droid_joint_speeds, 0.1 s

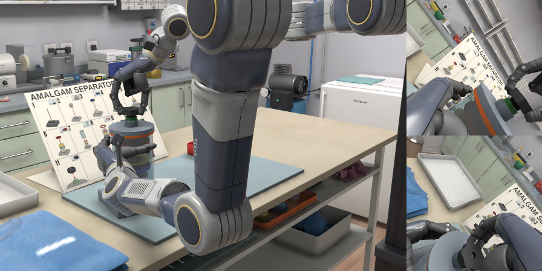R joints 24 83 -88 77 65 -57 31, 605 -33 259, 0 0 -100, 89 46 0, 34, tips 15 22 124, 24 72 125, 6 71 125, -10 40 59, -21 40 53. L joints -15 14 3 59 133 -30 -42, 600 -16 179, 34 -93 11, -94 -34 0, 96, tips 15 18 120, 21 -110 122, 4 -112 122, -12 -113 118, -28 -110 98. Torso joints 735. Base. Camera -280 663 515, 65 -70 -28, -73 -68 0

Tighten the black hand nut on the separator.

[-0.48, 0.03, -0.03, 0.00, -0.89, -1.11, 2.26, 0.80, 0.000, 0.000, 0.000, 0.000, 0.000, 0.000, 0.000, 0.000, 0.000, 0.000, 0.000, 0.000, 0.000, 0.000, 0.000, 0.00, 0.00, 0.00, 0.00, 0.00, 0.00, 0.00, 0.00, 0.000, 0.000, 0.000, 0.000, 0.000, 0.000, 0.000, 0.000, 0.000, 0.000, 0.000, 0.000, 0.000, 0.000, 0.000, 0.000, 0.000, 0.000, 0.00]
